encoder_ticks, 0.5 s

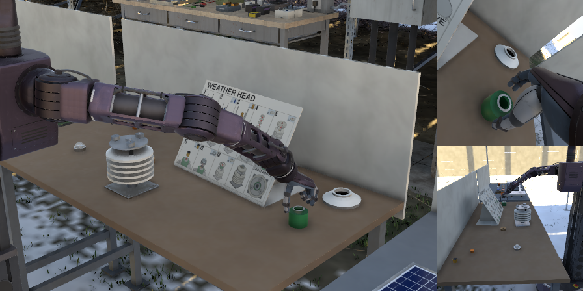R joints 82 55 -121 60 76 -20 42, 584 -444 57, 3 -1 -100, 96 -27 3, 64, tips 12 1 105, 20 77 105, 5 78 105, -8 34 56, -18 33 50. Torso joints 755. Base. Camera -593 -1301 791, 67 65 -36, 70 -72 -1
2982,2679,671,2733,2914,1816,2520,64,12,1,105,20,77,105,5,78,105,-8,34,56,-18,33,50,755,0,0,2048

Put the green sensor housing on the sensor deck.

2937,2655,677,2689,2918,1850,2520,64,12,1,105,20,78,105,5,78,105,-8,34,55,-18,33,50,755,0,0,2048
